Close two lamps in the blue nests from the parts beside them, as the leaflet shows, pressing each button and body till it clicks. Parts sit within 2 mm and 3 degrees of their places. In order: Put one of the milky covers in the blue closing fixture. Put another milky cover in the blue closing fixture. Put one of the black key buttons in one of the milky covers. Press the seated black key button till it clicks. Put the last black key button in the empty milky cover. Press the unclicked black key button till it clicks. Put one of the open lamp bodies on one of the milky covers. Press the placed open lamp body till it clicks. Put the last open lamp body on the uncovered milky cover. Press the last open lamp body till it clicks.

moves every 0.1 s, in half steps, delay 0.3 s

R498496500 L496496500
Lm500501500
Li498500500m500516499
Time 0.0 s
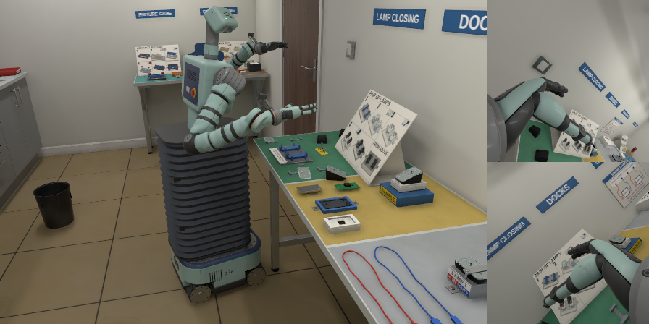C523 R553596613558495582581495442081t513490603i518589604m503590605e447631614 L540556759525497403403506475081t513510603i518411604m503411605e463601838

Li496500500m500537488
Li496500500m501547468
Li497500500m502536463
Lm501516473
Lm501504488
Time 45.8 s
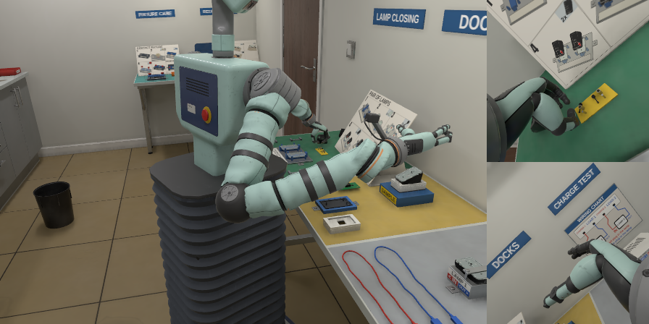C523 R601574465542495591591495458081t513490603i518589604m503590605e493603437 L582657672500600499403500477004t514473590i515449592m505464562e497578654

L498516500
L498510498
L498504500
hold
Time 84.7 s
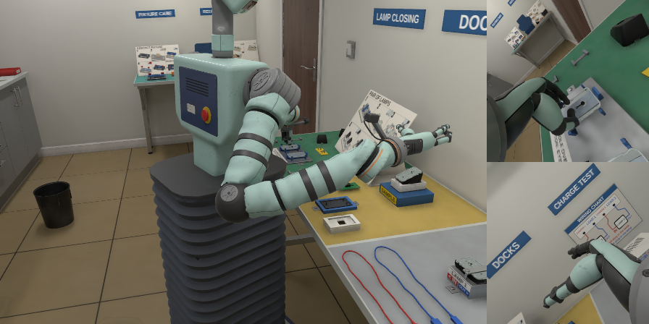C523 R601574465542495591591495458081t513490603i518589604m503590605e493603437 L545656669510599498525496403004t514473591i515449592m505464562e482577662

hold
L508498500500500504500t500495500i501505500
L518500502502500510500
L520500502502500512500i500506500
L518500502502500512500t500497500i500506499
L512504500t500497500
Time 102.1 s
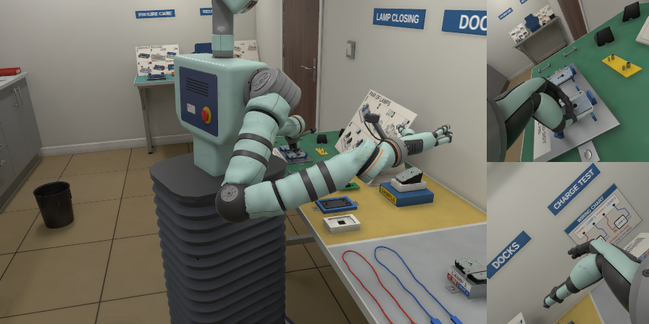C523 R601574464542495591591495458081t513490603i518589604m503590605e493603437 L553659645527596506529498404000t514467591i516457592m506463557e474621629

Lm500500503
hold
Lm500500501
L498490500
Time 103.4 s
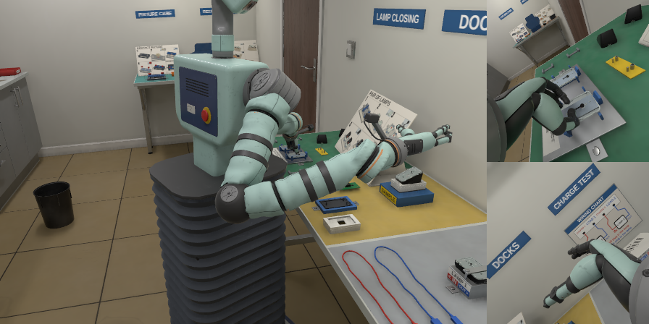C523 R601574464542495591591495458081t513490603i518589604m503590605e493603437 L550657644527596506529498404004t515473591i515449591m506464562e471624625

hold
L510498502496498514500t500495499i500505500e530500480
L520500504492498528500e560498461
L522500504492500534500i500505500e568492465
L520500502492502532500t500497500i501505500
L512504500494500520500i501505500
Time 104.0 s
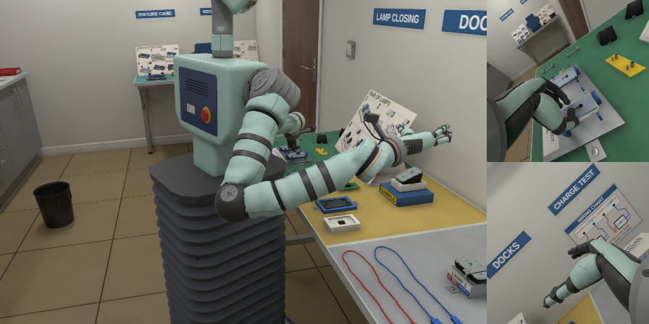C523 R601574464542495591591495458081t513490603i518589604m503590605e493603437 L551657645520598505530499405001t515471590i515451592m506464562e474624623

L504508500498500508500t500497501
L498508502t500497500
L496506502t500496500
L496508500t500499498i500503498
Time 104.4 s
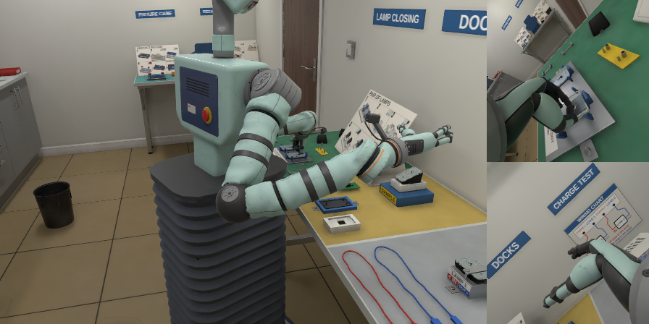C523 R601574464542495591591495458081t513490603i518589604m503590605e493603437 L555658645500600500530500404000t515467591i516457592m506464562e487621618

L498508500t500496497i500505497m500500498
Li501505498m500500497
L498506500
Lm500500497
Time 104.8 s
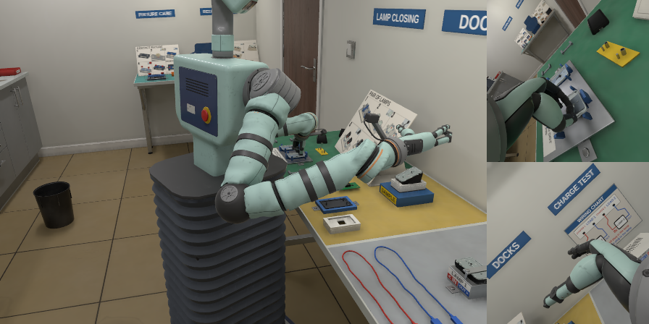C523 R601574464542495591591495458081t513490603i518589604m503590605e493603437 L554659645500600500529500404000t515467590i516458590m506464561e487621618

Lm500500497
hold
Lm500500497
Lt500497499i499502499
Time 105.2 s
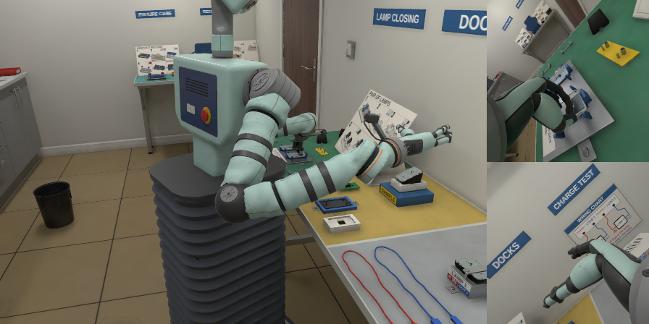C523 R601574464542495591591495458081t513490603i518589604m503590605e493603437 L554659645500600500529500404000t515467590i517459590m506463558e487621618

L498498502t500498500i499501500m500499498
L498490502t500499500m500499500
L498478502m500500501
L498466500m500500502
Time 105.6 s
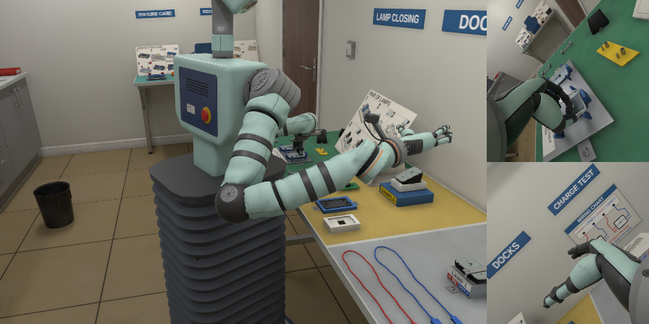C523 R601574464542495591591495458081t513490603i518589604m503590605e493603437 L554659645500600500529500404000t514467590i517458590m506463555e487621618

L498464500
L498466500
L498478500m500500501
hold
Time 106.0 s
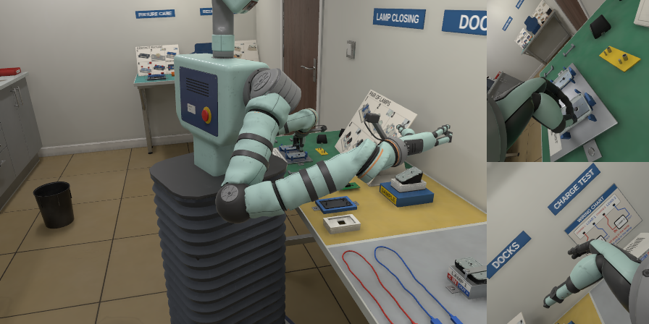C523 R601574464542495591591495458081t513490603i518589604m503590605e493603437 L554654645500600500529500404000t514467590i516458591m506463556e487622617

L498496502
hold
hold
hold
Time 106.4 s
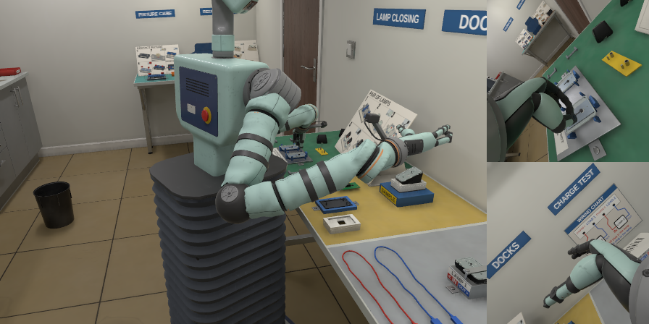C523 R601574464542495591591495458081t513490603i518589604m503590605e493603437 L554651645500600500529500404000t514467590i516458591m506463557e488622615

hold
R504512512488502502500t500505501i500495501m500495500 L496486506500502498500i501501499e496498510
R512528522476502506500t500510501i500490501m500489500 L494472514502506496500
R524542536466502508500t500506502i500495501m500496500 L486466534508514490500t500499499
R539556546458504513500t500519502i500488502m500493500e537450452 L475466556516522486500
R549564553452504513500t500503500i500497500m500497500e562478465 L465462578522532484500
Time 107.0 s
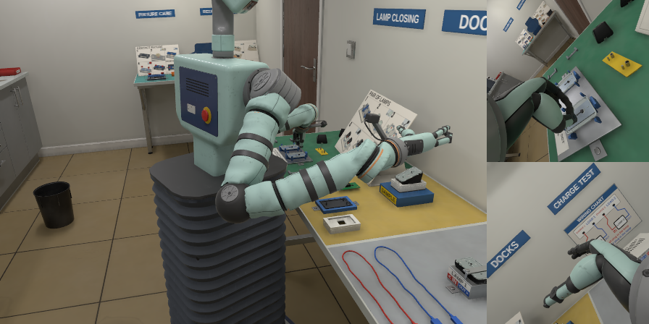C523 R602576466543501590590494457081t513492604i518586605m503587605e493600435 L554649645501600500528500404000t514467590i517458591m506463557e487622617

R555568557450504513500t500500499m500496500e582526497 L459460593524538484500
R557568555448506515500t500495498m500498500e588554519 L461462590524536486500
R553568553446506515500t500508500i500496500m500495500 L465468580522532488500t501498499
R541570551446504515500t501526498i499484500m500489499 L473474562516526492500i500502499
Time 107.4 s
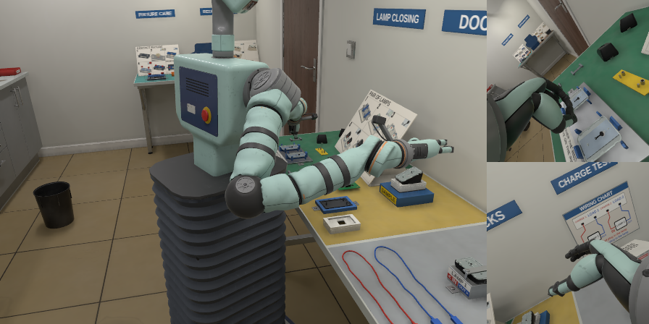C523 R610589474543528586590489459059t513506606i518576607m503580605e501595428 L550642657511599511513509401000t514467590i517458591m506463557e475619631

R529570550446504515500t500498500i500501500m500501500 L483480540510518496500
R513570546446504515500i500506499m500504500 L490488520506508498500
R497570544448504515500
R479570542448504515500
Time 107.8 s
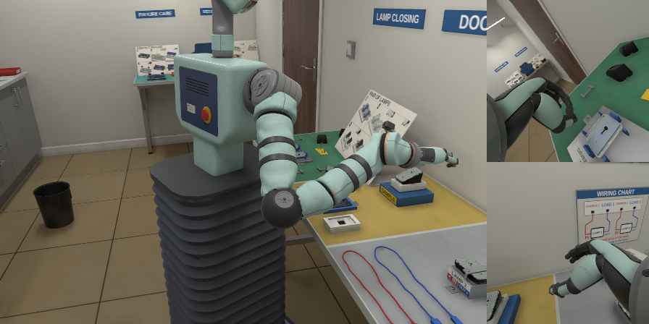C523 R621606486540563567591483462050t513510605i518572606m503574605e519605433 L543636674523595522491524403000t515467590i517458591m506463557e456607650

R463568540448502515500
R450564535454502515500
R448556527460502512500
R458542521468500510500
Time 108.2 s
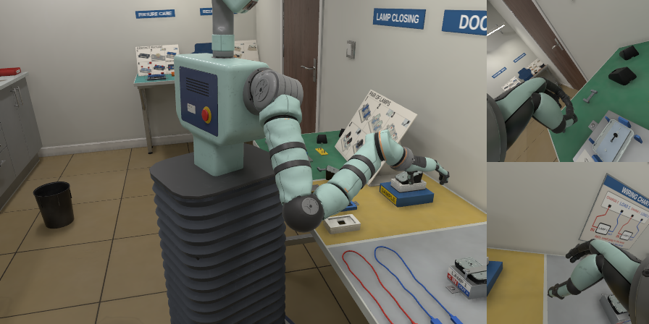C523 R620625496533589531592477467063t513501605i518577605m503577605e531614443 L542635677524594523487527405000t515467590i517458591m506463557e454605652

R474530514478500508500
R488514508e506506510
R496502502498500502500 Le500494506
hold
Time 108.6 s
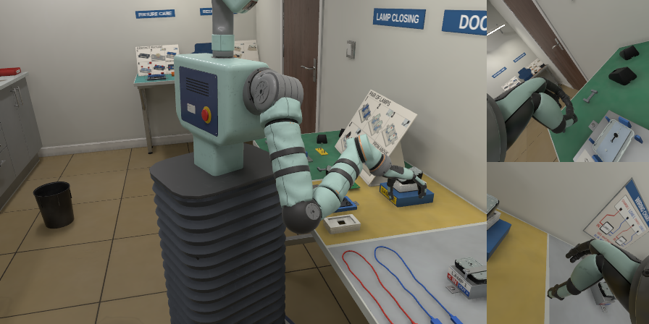C523 R611636500526596506593476473064t513501605i518578605m503578605e530619449 L542635677525594523488527405000t515467590i517458591m506463557e454605652

hold
hold
hold
R498498498
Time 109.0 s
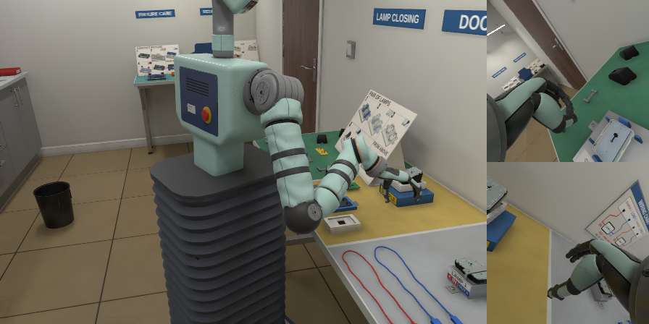C523 R610638501524597502594477473064t513501605i518578605m503578605e531620451 L542635677525594523488527405000t515467590i517458591m506463557e454604652

R498496496
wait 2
R498498500
hold
B501501500
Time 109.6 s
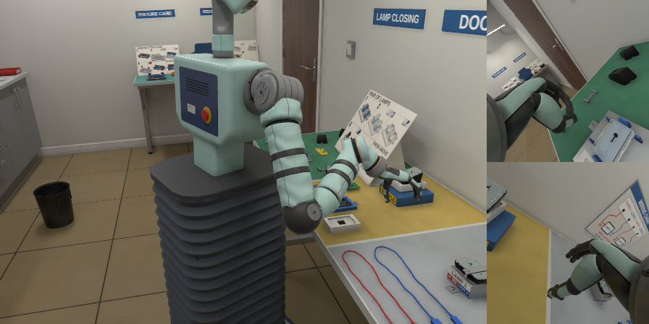C523 R610638501524597502594477473064t513501605i518578605m503578605e530620450 L542635677524594523488527405000t515467590i517458591m506463557e454604652

B502505500
B505512500
B508518500
B511524500
B514530501
B516536501
